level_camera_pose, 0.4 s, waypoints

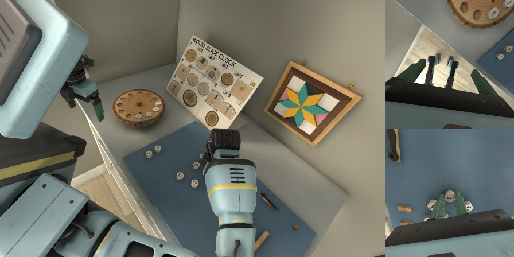R 133 595 324, 0 100 0, -42 0 -91, 23. L -302 463 474, 0 100 0, 91 0 -41, 110. Base. Camera 624, 9 73 68, 99 -12 0
R533649331500600500458500409023 L425616368500600500591500459110 B500500500

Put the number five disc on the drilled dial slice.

R533645331500600500458500409000
